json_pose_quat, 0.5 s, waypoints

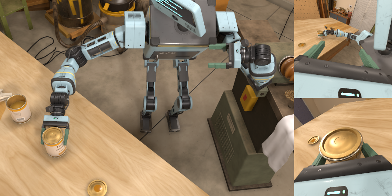R 650 -634 144, 94 -8 -34, -8 -100 -1, 92. L 456 64 499, -22 -95 -23, -97 23 -2, 110. Camera 1421 -355 1402, -63 10 -77, 8 99 7
{"right": {"position": [0.650, -0.634, 0.144], "rotation": [0.021, 0.817, -0.035, 0.576], "gripper": 0.092}, "left": {"position": [0.456, 0.064, 0.499], "rotation": [0.484, 0.480, -0.619, 0.391], "gripper": 0.110}}

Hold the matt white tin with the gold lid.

{"right": {"position": [0.650, -0.634, 0.142], "rotation": [0.022, 0.817, -0.034, 0.576], "gripper": 0.110}}
